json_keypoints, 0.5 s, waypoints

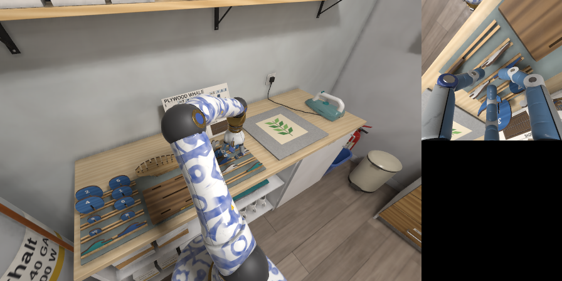R 444 -254 134, -2 -1 -100, 95 30 -2, 26, tips 0 -21 147, 18 10 146, -18 11 146. Base. Camera 12 110 730, 64 -36 -68, -50 -87 0
{"arm": {"points": [446.9, -253.0, 253.8, 422.3, -260.7, 134.3, 466.2, -246.8, 133.3], "thumb": [0.0, -21.4, 146.8], "index": [18.0, 10.5, 146.3], "middle": [-18.0, 10.6, 146.4]}, "base": [0.0, 0.0, 0.000]}

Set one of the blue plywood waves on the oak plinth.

{"arm": {"points": [502.8, -247.8, 200.1, 478.8, -248.3, 80.3, 525.2, -248.1, 79.9], "thumb": [0.0, -21.6, 146.9], "index": [18.2, 10.6, 146.4], "middle": [-18.2, 10.6, 146.5]}}
